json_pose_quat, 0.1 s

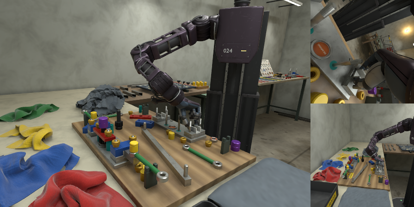R 362 -103 63, 13 40 -91, -90 43 6, 13, tips 13 21 104, 12 55 105, 5 37 53, -8 36 47, -19 35 43. Base. Camera 1037 41 319, -88 -39 -25, -41 91 3
{"arm": {"position": [0.362, -0.103, 0.063], "rotation": [0.165, -0.513, 0.831, 0.139], "gripper": 0.013, "thumb": [0.013, 0.021, 0.104], "index": [0.012, 0.055, 0.105], "middle": [0.005, 0.037, 0.053], "ring": [-0.008, 0.036, 0.047], "little": [-0.019, 0.035, 0.043]}, "base": [0.000, 0.000, 0.000]}

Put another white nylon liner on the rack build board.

{"arm": {"position": [0.362, -0.103, 0.062], "rotation": [0.164, -0.513, 0.831, 0.141], "gripper": 0.018, "thumb": [0.013, 0.017, 0.104], "index": [0.012, 0.059, 0.105], "middle": [0.005, 0.037, 0.054], "little": [-0.018, 0.035, 0.043]}}
